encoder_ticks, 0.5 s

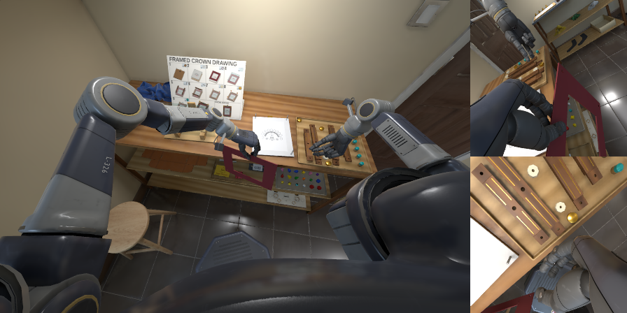R joints 89 74 -92 82 88 -85 94, 398 -431 928, 15 75 -64, -13 -63 -77, 21, tips 15 28 125, 24 65 126, 6 65 125, -10 40 66, -21 39 60. L joints -13 92 -143 52 18 46 79, 449 -170 902, -13 -19 -97, 25 95 -21, 2, tips 27 -37 124, 23 -56 126, 6 -51 123, -10 -43 56, -22 -42 51. Torso joints 625. Base. Head -13 57. Camera 101 -18 1473, 52 -12 -84, -22 -97 0
3060,2894,1000,2984,3047,1082,3122,21,15,28,125,24,65,126,6,65,125,-10,40,66,-21,39,60,1905,3094,417,2635,2251,2574,2943,2,27,-37,124,23,-56,126,6,-51,123,-10,-43,56,-22,-42,51,625,0,0,2048,1900,2700

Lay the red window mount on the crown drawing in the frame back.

3059,2907,988,2985,3062,1091,3123,21,15,28,125,24,64,126,6,65,126,-10,40,66,-21,39,60,1882,3050,471,2525,2155,2676,2949,1,17,-52,119,22,-47,123,6,-51,123,-11,-43,56,-21,-41,51,624,0,0,2048,1901,2699
